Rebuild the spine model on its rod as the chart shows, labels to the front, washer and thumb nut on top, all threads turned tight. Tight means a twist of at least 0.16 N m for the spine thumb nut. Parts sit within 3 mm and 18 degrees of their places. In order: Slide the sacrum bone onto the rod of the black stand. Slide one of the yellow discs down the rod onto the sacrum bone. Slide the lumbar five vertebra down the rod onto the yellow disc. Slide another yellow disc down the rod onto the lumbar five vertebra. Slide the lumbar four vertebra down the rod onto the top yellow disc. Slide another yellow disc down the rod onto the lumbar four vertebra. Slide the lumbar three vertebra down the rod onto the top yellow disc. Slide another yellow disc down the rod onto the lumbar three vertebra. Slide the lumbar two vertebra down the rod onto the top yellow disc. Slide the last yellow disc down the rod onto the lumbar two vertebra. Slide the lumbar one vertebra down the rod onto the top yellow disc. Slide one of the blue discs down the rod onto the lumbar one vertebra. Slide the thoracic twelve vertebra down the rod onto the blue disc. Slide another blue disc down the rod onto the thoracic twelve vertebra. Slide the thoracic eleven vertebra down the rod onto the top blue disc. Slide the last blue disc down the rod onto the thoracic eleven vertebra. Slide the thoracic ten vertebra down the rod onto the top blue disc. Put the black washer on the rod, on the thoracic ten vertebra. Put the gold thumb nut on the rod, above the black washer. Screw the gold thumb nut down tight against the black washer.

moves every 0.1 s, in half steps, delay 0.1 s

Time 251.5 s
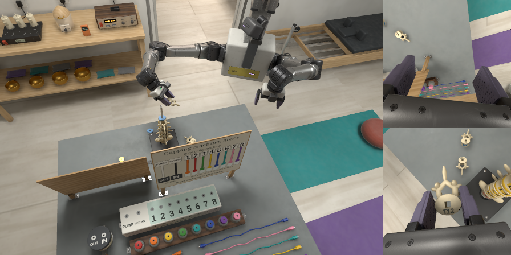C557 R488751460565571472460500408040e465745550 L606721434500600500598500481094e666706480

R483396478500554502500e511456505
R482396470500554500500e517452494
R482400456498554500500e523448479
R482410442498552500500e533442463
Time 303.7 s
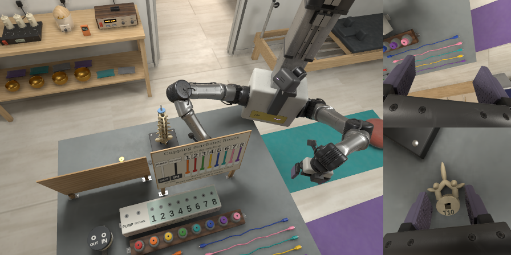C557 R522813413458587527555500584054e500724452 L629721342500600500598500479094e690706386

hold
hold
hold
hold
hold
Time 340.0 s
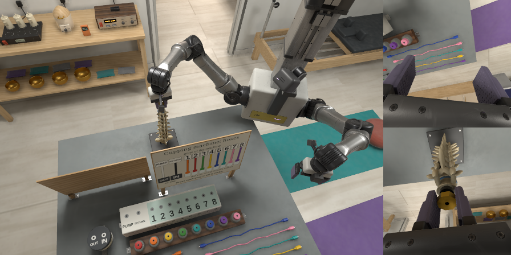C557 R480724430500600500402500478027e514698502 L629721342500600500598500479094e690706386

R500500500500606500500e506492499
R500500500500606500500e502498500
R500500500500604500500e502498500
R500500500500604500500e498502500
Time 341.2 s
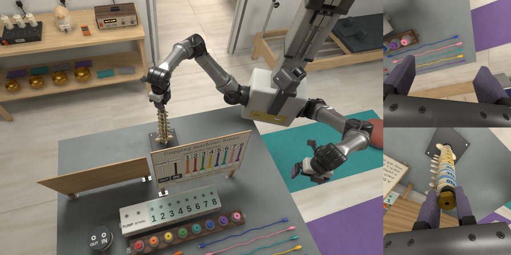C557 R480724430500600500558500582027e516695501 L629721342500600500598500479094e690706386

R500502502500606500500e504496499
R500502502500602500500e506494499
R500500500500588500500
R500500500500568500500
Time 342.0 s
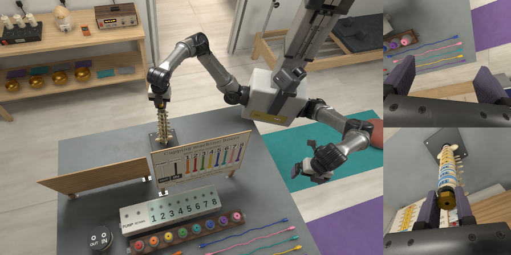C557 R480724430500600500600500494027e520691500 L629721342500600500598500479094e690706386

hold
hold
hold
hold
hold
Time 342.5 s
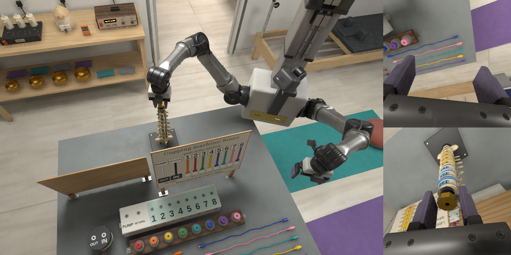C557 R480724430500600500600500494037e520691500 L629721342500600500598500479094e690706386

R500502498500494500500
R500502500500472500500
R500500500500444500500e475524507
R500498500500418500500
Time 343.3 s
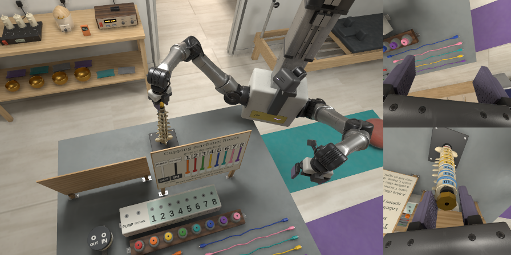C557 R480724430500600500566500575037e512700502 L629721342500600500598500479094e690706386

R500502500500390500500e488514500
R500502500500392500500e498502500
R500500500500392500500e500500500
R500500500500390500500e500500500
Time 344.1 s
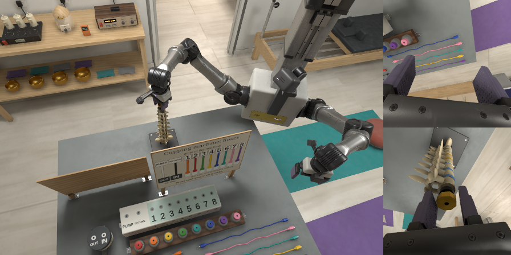C557 R480725430500600500419500559037e509703502 L629721342500600500598500479094e690706386

R500500500500390500500e504496499
R500500500500390500500e500500500
R500500500500392500500e496502501
R500500500500392500500e500498500
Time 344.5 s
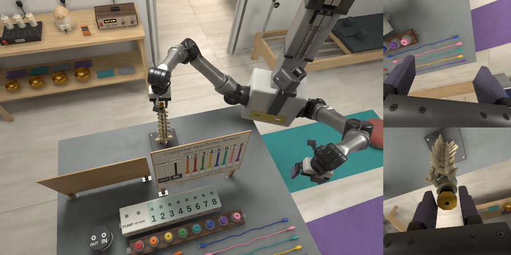C557 R480725430500600500402500480037e509703502 L629721342500600500598500479094e690706386

R500500500500390500500e498502500
R500500500500390500500e498504498
R500500500500390500500e502498500
R500500500500390500500e506494499
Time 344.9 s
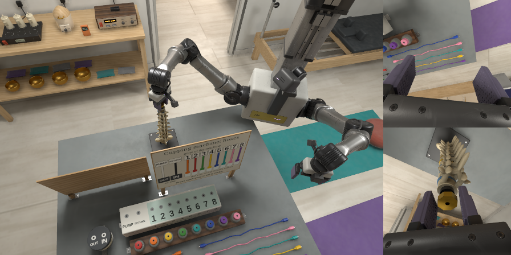C557 R480725430500600500449500414037e508704502 L629721342500600500598500479094e690706386

R500500500500390500500e498500498
R500500500500392500500e498502498
R500500500500394500500e496504499
R500500500500408500500e500500498
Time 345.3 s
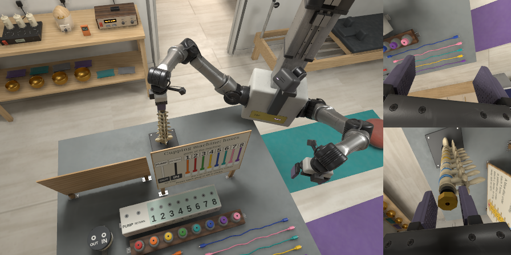C557 R480725430500600500529500404037e508704502 L629721342500600500598500479094e690706386

R500500500500430500500
R500500500500462500500
hold
R500500500500498500500
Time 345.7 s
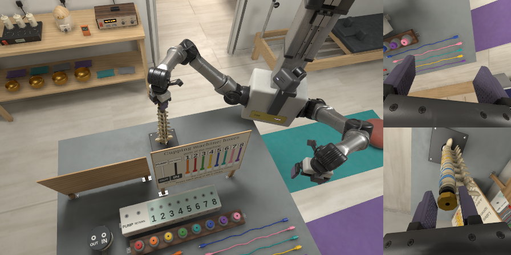C557 R480724430500600500566500425037e507705502 L629721342500600500598500479094e690706386

hold
hold
R500500500500500500483
hold
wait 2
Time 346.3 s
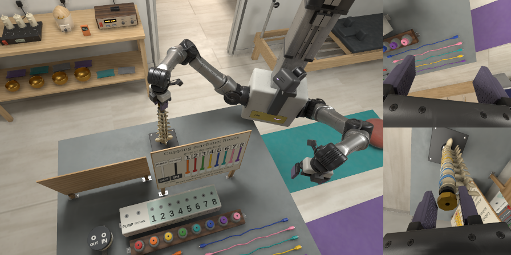C557 R480725430500600500567500426037e507705502 L629721342500600500598500479094e690706386

hold
hold
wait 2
R500500500500506500490
R500500500500528500500e512484498
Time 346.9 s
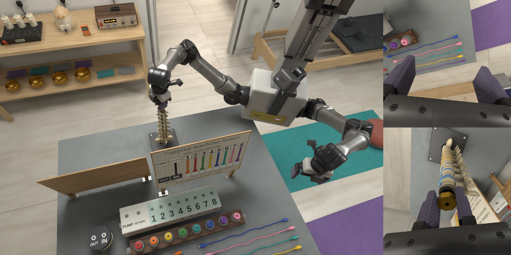C557 R480725430500600499567499426027e507705502 L629721342500600500598500479094e690706386

R498500500502556500500
R498500500500582500500
R498500500500600500500
R498500500500608500500e535460493
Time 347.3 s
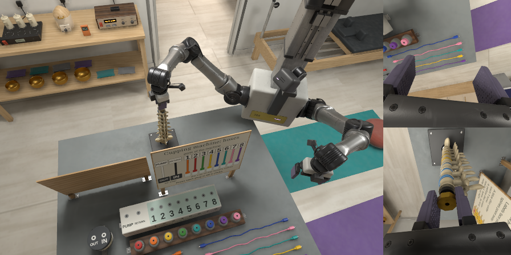C557 R480725430500600499533499406027e511701502 L629721342500600500598500479094e690706386

R498500500500610500500e529468494
R498500500500612500500e516484496
R498500502500610500500e506496499
R498500502500610500500e498502500
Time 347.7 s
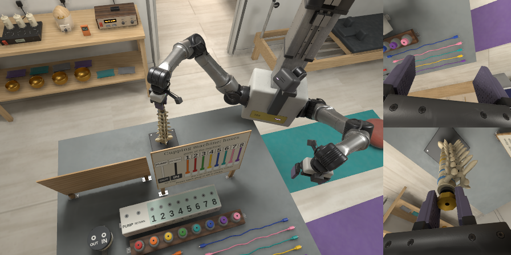C557 R480725430500600500453500412027e517695501 L629721342500600500598500479094e690706386

R498500502500610500500e494506501
R498500502500610500500e494504501
R500500502500610500500e500500500
R500500502500610500500e502498500
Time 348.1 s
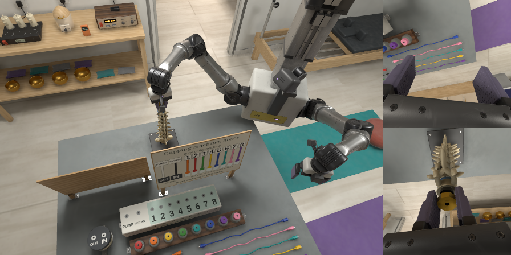C557 R480725430500600500403500475027e516695501 L629721342500600500598500479094e690706386

R500500502500610500500e500500500
R500500502500610500500e498500500
R500500502500610498500e500498500
R500500502500610500500e502496500
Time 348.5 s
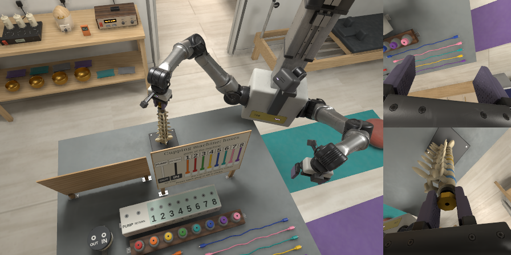C557 R480725430499600500416499554027e516695501 L629721342500600500598500479094e690706386

R500500502500612500500e500500500
R500500502500610498500e498502500
R500500502500610500500e496506503
R500500502500610500500e498504502
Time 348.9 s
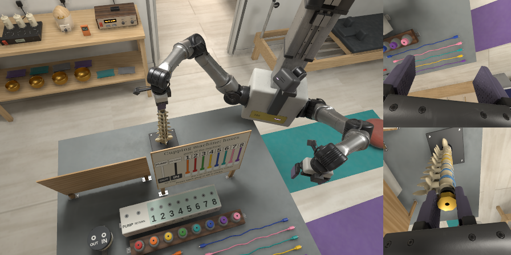C557 R480725430500600500483500599027e517695501 L629721342500600500598500479094e690706386

R500500502500610500500e500500500
R500500500500610500500e498500502
R500500500500610500500e498502502
R500500500500608500500e508494499
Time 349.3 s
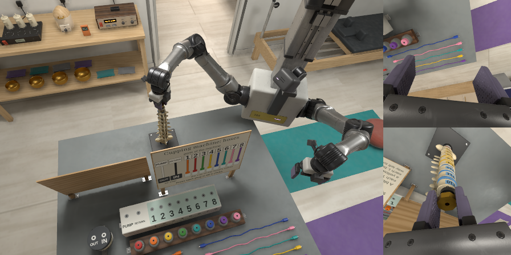C557 R480725430500600500562500578027e516695501 L629721342500600500598500479094e690706386

R500500500500606500500e506494499
R500500500500592500500
R500500500500570500500e516486496
R500500500500540500500
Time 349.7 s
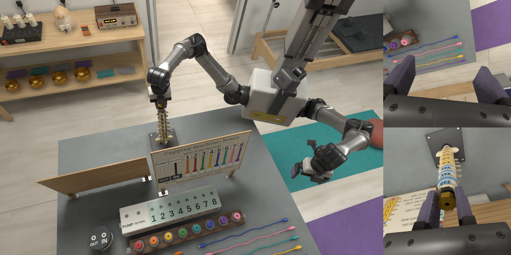C557 R480725430500600500599500513027e518693501 L629721342500600500598500479094e690706386

hold
hold
R500500500500500500510
hold
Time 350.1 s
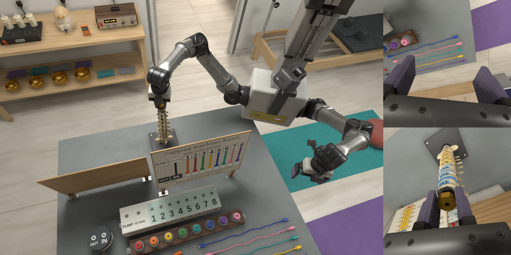C557 R480725430500600500600500495027e519692500 L629721342500600500598500479094e690706386

hold
hold
hold
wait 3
R500500500500494500500
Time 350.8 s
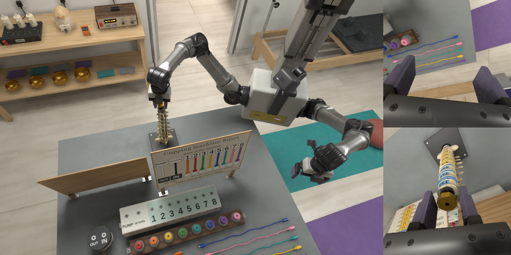C557 R480725430500600500600500495037e519692500 L629721342500600500598500479094e690706386

R500500500500472500500
R500500500500444500500
R500500500500418500500
R500500500500400500500
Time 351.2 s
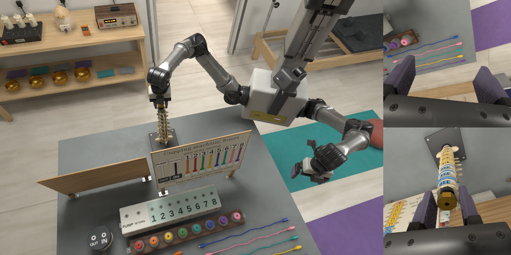C557 R480725430500600500599500517037e517694501 L629721342500600500598500479094e690706386

R500500500500392500500
R500502500500392500500
R500502500500392500500e478526503
R500500500500390500500e488516500
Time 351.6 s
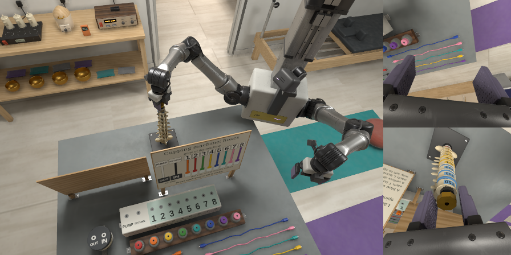C557 R480725430500600500557500582037e510702502 L629721342500600500598500479094e690706386

R500500500500390500500e496506501
R500500500500390500500e502496500
R500500500500390500500e498500500
R500500500500392500500e498504500
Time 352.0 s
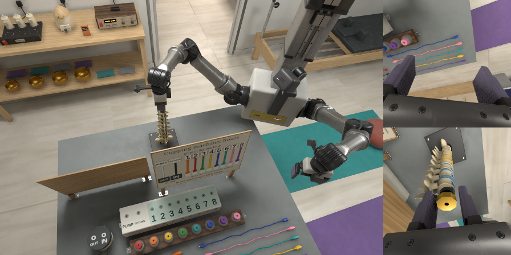C557 R480725430500600500477500597037e509703502 L629721342500600500598500479094e690706386

R500500500500392500500e502498500
R500500500500390500500e506494501
R500500500500390500500e498502500
R500500500500390500500e498502500
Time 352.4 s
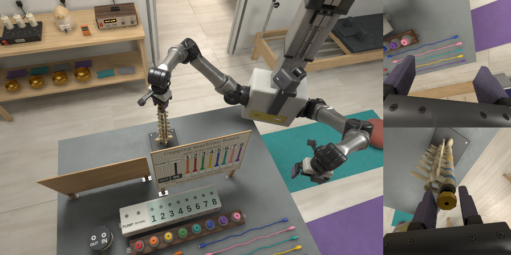C557 R480725430500600500413500549037e509703502 L629721342500600500598500479094e690706386

R500500500500390500500e502498500
R500500500500390500500e498502500
R500500500500390500500e498502500
R500500500500390500500e502498500
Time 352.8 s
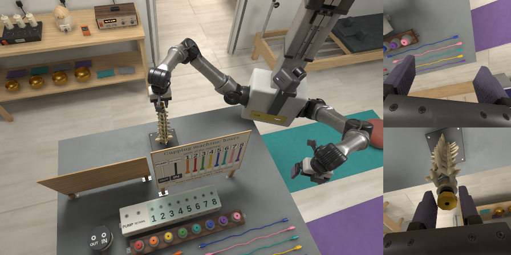C557 R480725430500600500405500469037e509704502 L629721342500600500598500479094e690706386

R500500500500390500500e498502500
R500500500500390500500e498502500
R500500500500390500500e502498500
R500500500500392500500e502498500
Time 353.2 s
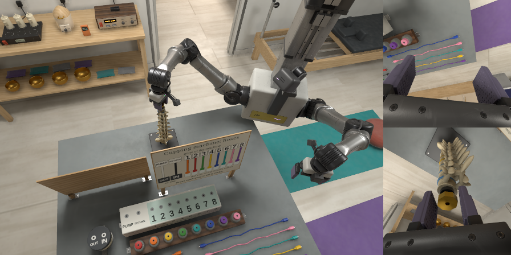C557 R480725430500600500460500409037e508704503 L629721342500600500598500479094e690706386

R500500500500390500500e500498500
R500500500500394500500e500500498
R500500500500410500500e500500498
R500500500500430500500
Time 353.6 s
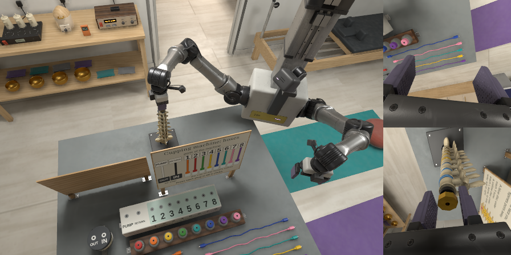C557 R480725430500600500539500408037e508704503 L629721342500600500598500479094e690706386

R500500500500460500500
hold
R500500500500498500500
hold
